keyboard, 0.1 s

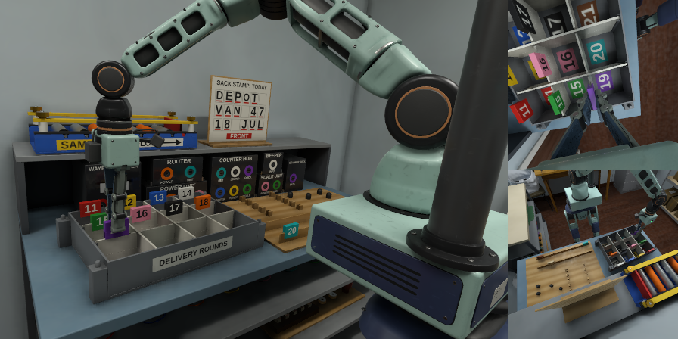R -261 277 624, 0 100 0, 67 0 -74, 11. Base. Camera 1171, 2 23 97, 100 -9 0

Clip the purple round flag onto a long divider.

> f4 x11
